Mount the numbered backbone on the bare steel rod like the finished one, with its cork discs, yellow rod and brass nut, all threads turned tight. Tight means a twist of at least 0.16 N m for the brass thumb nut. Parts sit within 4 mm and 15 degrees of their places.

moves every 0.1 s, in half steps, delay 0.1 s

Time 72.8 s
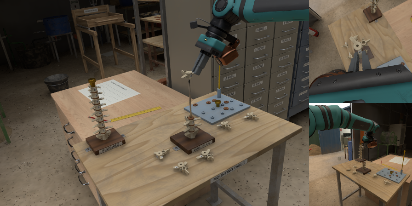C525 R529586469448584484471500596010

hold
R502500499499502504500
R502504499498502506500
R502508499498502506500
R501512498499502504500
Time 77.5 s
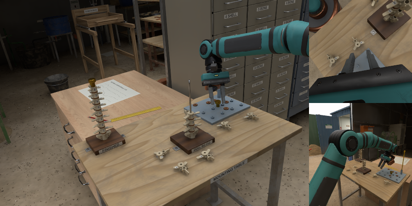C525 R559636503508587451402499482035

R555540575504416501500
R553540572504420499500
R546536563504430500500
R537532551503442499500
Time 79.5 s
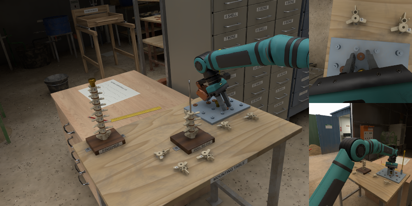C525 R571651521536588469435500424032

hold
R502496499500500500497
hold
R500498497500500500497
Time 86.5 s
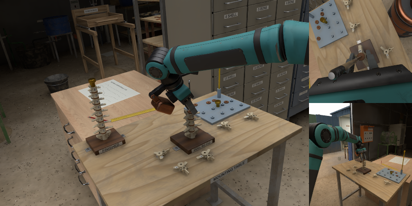C525 R525621467543588519535503406034

R495490496
R481474493
R470464478499498502500
R463466461498498506500
R467482434496498509496
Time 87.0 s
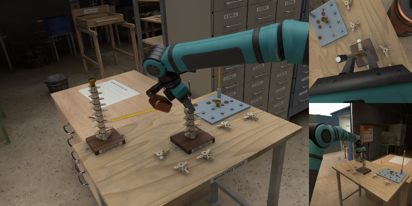C525 R521618465542588519535503407034

R478504412494498515500
R498534403491496518500
R520562405490494522500
R533588416488494521500
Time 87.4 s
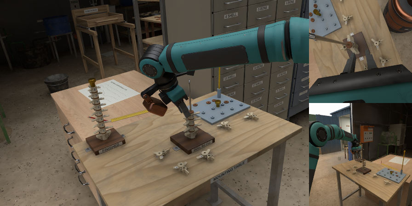C525 R518620451535592517537503407030

R539602430487494521500
R537604446489496517500
R529596462490496513500
R520580478
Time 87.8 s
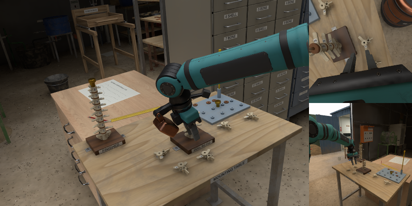C525 R523635440525596512540501408030

R512558488496498505500
R507536494
hold
R503504499499500502500
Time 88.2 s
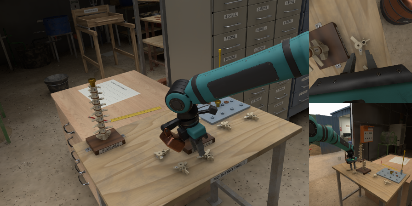C525 R526647437521597510541500409030

hold
hold
R502510501
R502522501500502500500
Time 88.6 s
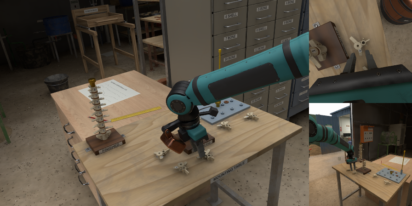C525 R526648437521597509541500409030

R502532501
R502530501
hold
R500506500500500500471
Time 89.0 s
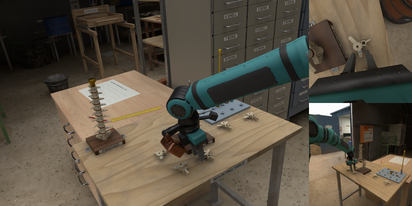C525 R526653437521597509540500408030

R500500500
hold
hold
R502494501499502502500
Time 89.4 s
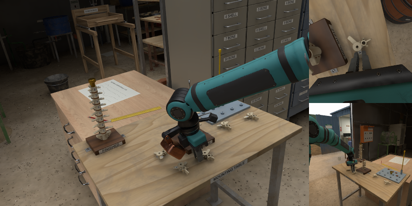C525 R526654437521597509540500408010

R502478501499506502500
R503456503499516502500
R501432507499536502500
R498416510499556502500
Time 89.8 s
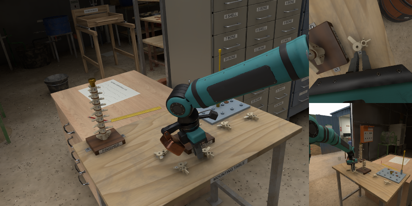C525 R526650438521598507534500406010

R494406513499574502500
R487402511500584502500
R481400512500588502500
R474400513500590502500
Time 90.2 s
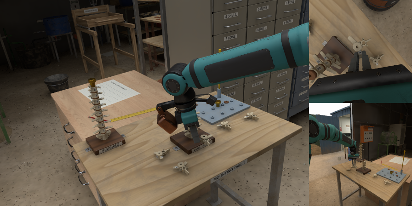C525 R524632440520598497485500401010

R468402513500590502500
R465402515501590502500
R464404517500590500500
R466406521500592500500
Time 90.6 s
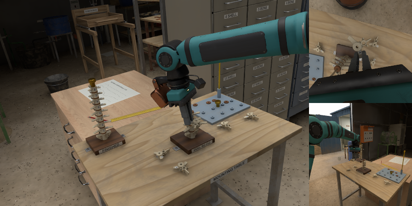C525 R517615443515598487436500423010

R474410525500592500500
R485416529500592500500
R499422531500590500500
R509432536500590500500
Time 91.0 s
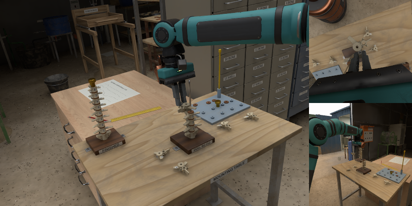C525 R514602447507598482407500462010

R519442538498590499500
R528450538498592500500
R532456540498592500500
R536462539498590500500
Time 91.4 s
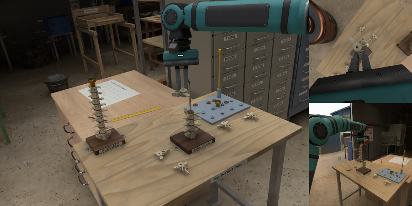C525 R517593453497598480401500516010

R536468541498590500500
R535474542498590501500
R537478543501590502500
R537484543501588502500
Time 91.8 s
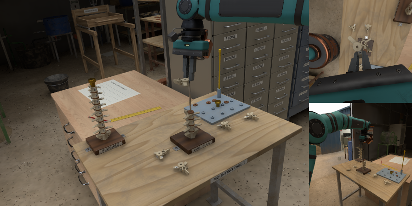C525 R523587461486598483424500565010

R533488540500582503500
R528492535499570502500
R521498527500554500500
R514502518500536500500
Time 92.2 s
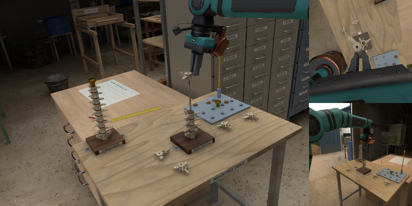C525 R528586468479597491462500592010

R508502507500520500500
hold
R502498499
hold
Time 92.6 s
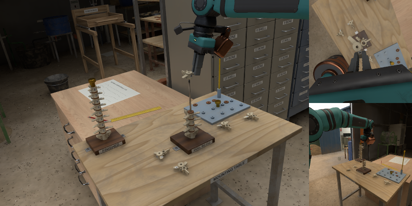C525 R529587469478597494474500596010

hold
hold
hold
R499498498
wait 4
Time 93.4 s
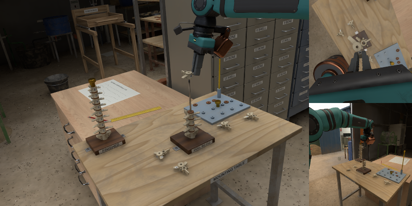C525 R529587469478597494473500596010

R503500497499502504500
R503504497498502508500
R502508499
R501512498
R502514501
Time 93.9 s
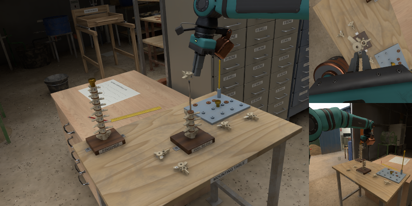C525 R529587469475597493474500597010

R504512499
hold
hold
hold
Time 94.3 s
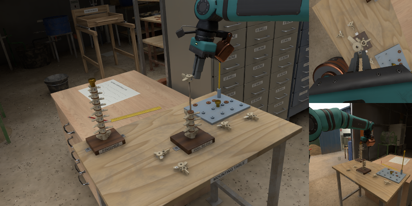C525 R529590469475596493474500597010

R502510499
R502526499
R502550499501500498500
R502572499501500496500
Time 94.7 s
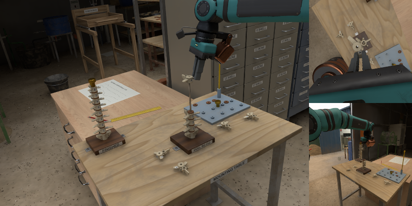C525 R529592469475596493474500597010

R502592499
R502602499502500494500
R501598498
R501584498501500496500
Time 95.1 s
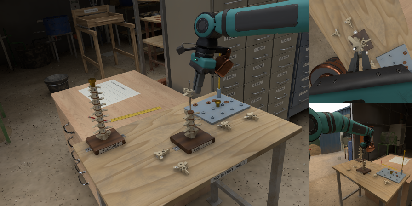C525 R529606469476597493474500597010

R501560498
R501538498
R501518498
hold
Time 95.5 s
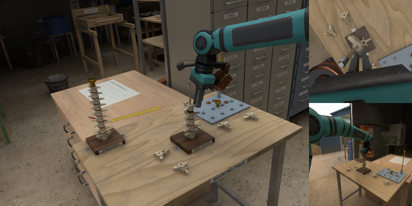C525 R529619469478597494474500597010

R501500498
hold
hold
R502498499500500500516
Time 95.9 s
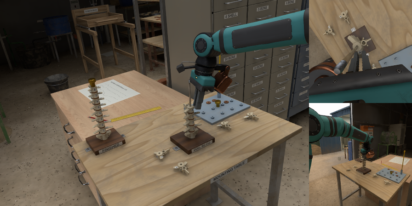C525 R529620469478597494474500597010

hold
hold
hold
R501496498
R501484498
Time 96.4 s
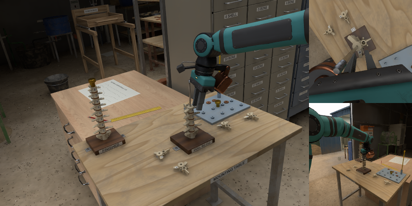C525 R529620469478597494474500597026

R501464498
R511456513501500502500
R526464536501502504500
R545480566498504508500
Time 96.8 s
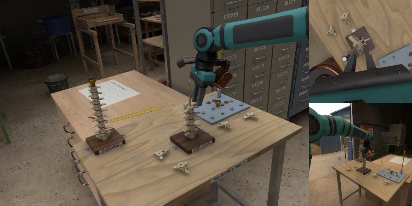C525 R531614471477597494475500597026

R562492588497506512509
R573504603497506514500
R581514608497506514500
R582530608497506514500
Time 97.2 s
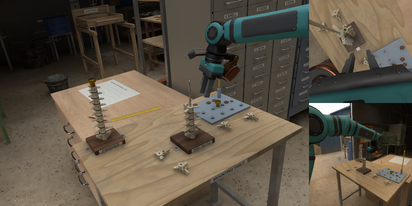C525 R540614485471595493477500597035

R579544604499504512500
R576554603500504510500
R575558602500504510500
R573560601498506510500
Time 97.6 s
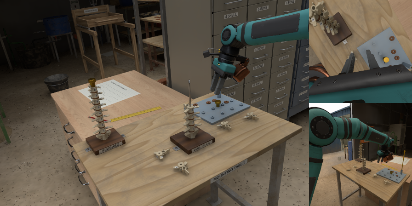C525 R554622504464593492480500598035

R574560601498506510500
R567566598498504510500
R559572598500504510500
R546572594501502508500
